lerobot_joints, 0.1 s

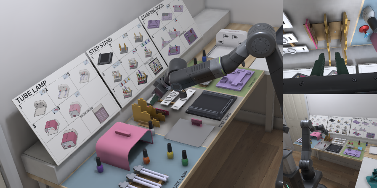R joints -10 34 77 -18 35 29, 721 14 113, 59 -8 -80, 12 99 0, 24. Torso joints 283. Base. Camera -8 1401 1063, 43 -75 -50, -89 -43 -12
{"j1.pos": -10.1, "j2.pos": 33.9, "j3.pos": 76.8, "j4.pos": -18.1, "j5.pos": 35.2, "j6.pos": 28.7, "grip.pos": 22, "t1.pos": 282.9, "forward.pos": 0.0, "left.pos": 0.0, "turn_left.pos": 0.0}

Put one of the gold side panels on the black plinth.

{"j1.pos": -8.9, "j2.pos": 37.6, "j3.pos": 75.0, "j4.pos": -17.3, "j5.pos": 32.8, "j6.pos": 27.9, "grip.pos": 22, "t1.pos": 282.9, "forward.pos": 0.0, "left.pos": 0.2, "turn_left.pos": 0.0}
